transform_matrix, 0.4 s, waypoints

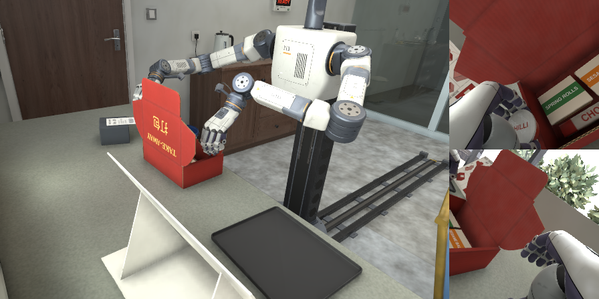R 636 -270 943, 36 34 -87, 65 58 49, 65, tips 15 7 124, 21 86 125, 4 86 125, -13 87 122, -27 89 109. L 583 87 912, 0 1 -100, -100 -6 0, 39, tips 16 -18 124, 21 -70 125, 4 -73 125, -12 -68 121, -27 -69 109. Base. Camera 1162 823 1366, -58 -69 -44, -78 62 6
right matrix: -0.672 0.645 0.363 0.636 0.740 0.582 0.337 -0.270 0.006 0.495 -0.869 0.943; gripper: 0.065; thumb: 0.015 0.007 0.124; index: 0.021 0.086 0.125; middle: 0.004 0.086 0.125; ring: -0.013 0.087 0.122; little: -0.027 0.089 0.109
left matrix: 0.056 -0.998 0.002 0.583 -0.998 -0.056 0.005 0.087 -0.005 -0.002 -1.000 0.912; gripper: 0.039; thumb: 0.016 -0.018 0.124; index: 0.021 -0.070 0.125; middle: 0.004 -0.073 0.125; ring: -0.012 -0.068 0.121; little: -0.027 -0.069 0.109
base: 0.000 0.000 0.000

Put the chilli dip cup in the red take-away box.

right matrix: -0.672 0.645 0.363 0.636 0.740 0.582 0.337 -0.270 0.006 0.496 -0.868 0.943
left matrix: 0.056 -0.998 0.003 0.626 -0.998 -0.056 0.004 0.013 -0.004 -0.003 -1.000 0.890; gripper: 0.025; thumb: 0.015 -0.028 0.123; index: 0.021 -0.065 0.124; middle: 0.004 -0.069 0.124; ring: -0.012 -0.067 0.121
